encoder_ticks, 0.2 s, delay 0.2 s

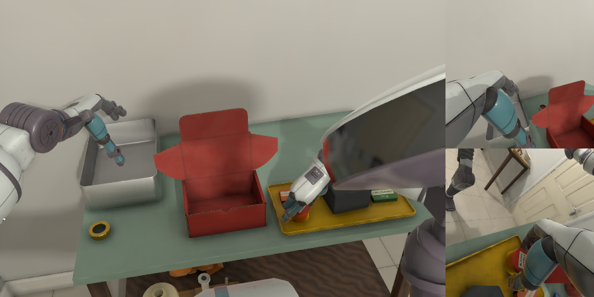R joints 76 35 -56 90 91 -73 -86, 723 -59 34, 27 16 -95, -50 87 0, 48, tips 22 11 153, 21 104 154, 9 54 93. L joints 96 79 -64 108 82 -38 37, 761 379 339, 26 -44 -86, -96 -1 -28, 119, tips 21 14 152, 30 -130 154, 6 -130 154. Torso joints 444. Base. Camera -79 212 883, 80 -7 -60, -14 -99 -7
2915,2447,1414,3072,3088,1215,1068,48,22,11,153,21,104,154,9,54,93,3144,2944,1318,3282,2978,1616,2471,119,21,14,152,30,-130,154,6,-130,154,444,0,0,2048

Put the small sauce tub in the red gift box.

2915,2447,1414,3072,3087,1215,1068,36,21,21,153,21,95,154,9,54,93,3144,2944,1318,3282,2979,1616,2470,119,21,13,152,30,-130,154,6,-130,154,444,0,0,2048
